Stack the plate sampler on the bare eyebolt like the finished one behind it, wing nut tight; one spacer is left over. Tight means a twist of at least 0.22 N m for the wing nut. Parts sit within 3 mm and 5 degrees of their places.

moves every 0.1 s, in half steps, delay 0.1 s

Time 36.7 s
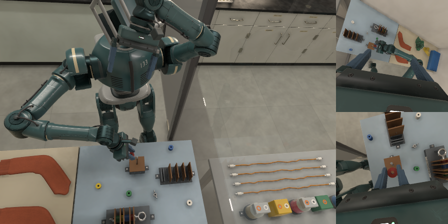C556 R486741349547588502513495401026e385687351 L481626368481583447408467481110e547628417

hold
R513500501
R525502502500498500500
R529502505e528494489
R527502504
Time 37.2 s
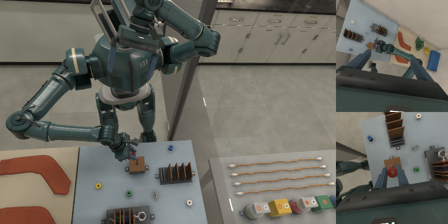C556 R488741349547588502514495401026e388688350 L481626368481583447408467481110e547628417

R517504501
R507510500
R501516502
R499520503
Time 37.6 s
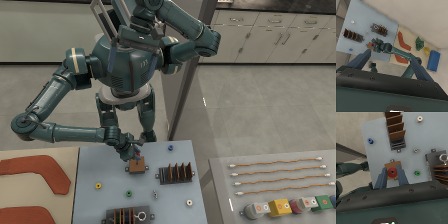C556 R492742349547588502514495401026e391687349 L481626368481583447408467481110e547628417

R499530503
R501538502
R500546500503500501500
R499548498504500499500
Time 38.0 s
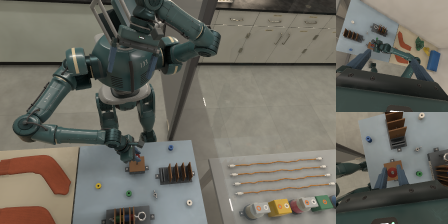C556 R492748350547588502514495401026e392690349 L481626368481583447408467481110e547628417

R499550498504500499500
R500550500504500499500
R500546500503502501500
R500540500503500501500
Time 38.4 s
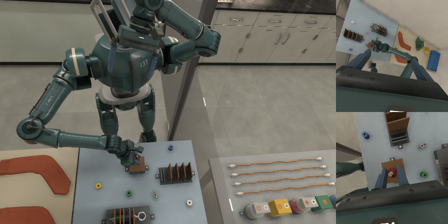C556 R492759350547588505514498401026e393696349 L481626368481583447408467481110e547628417

R500534500503500501500
R500526500
hold
hold
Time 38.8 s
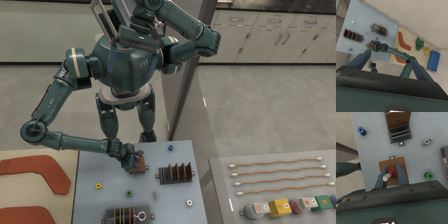C556 R492766350547588506514500401026e394700349 L481626368481583447408467481110e547628417

R500500500
Re503492498
hold
hold
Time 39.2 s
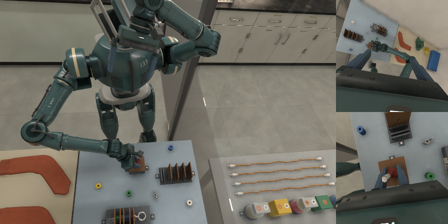C556 R492767350547588506514500401026e394700349 L481626368481583447408467481110e547628417

R500500500501500502518
hold
hold
hold
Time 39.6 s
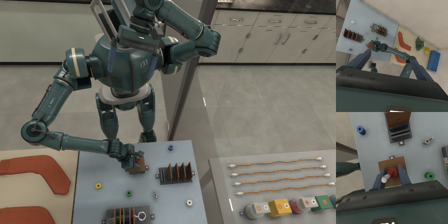C556 R492767350546588506514500401037e394699349 L481626368481583447408467481110e547628417

R500498500
R500488500
R500474500502504499500
R505456497509516499500
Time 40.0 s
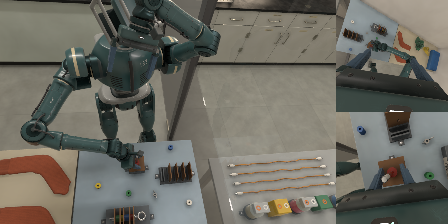C556 R492766350546589506514500401044e394699349 L481626368481583447408467481110e547628417

R512446492517534501500
R522456490531556504500
R533472488541574504500
R539484487547584505500
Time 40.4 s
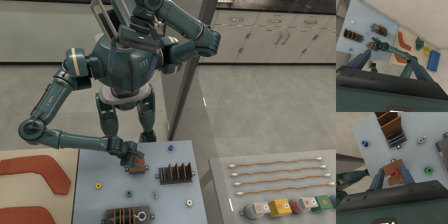C556 R495756348547588507482517403044e396696348 L481626368481583447408467481110e547628417

R542486484548588504500e535496492
R542484484548588504500
R542484484549588506500
R545484488551588505500
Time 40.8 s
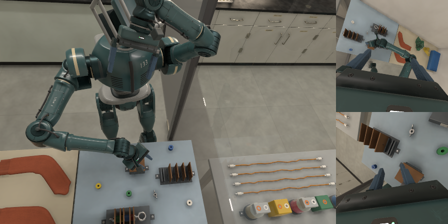C556 R503753345549587507435542436044e402695346 L481626368481583447408467481110e547628417

R546486489551586505540
R547494491551586505540
R549504492551588505540
R554524496551586505540
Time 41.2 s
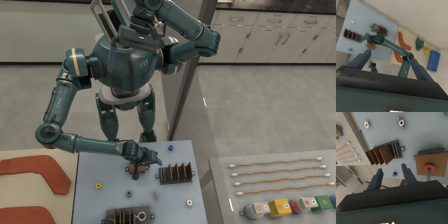C556 R513750343551586508414550505056e411696346 L481626368481583447408467481110e547628417

R557544499551586505500
R558560501551586505500
R558566501552586507500e559536514
R552564502551580505500e553534516
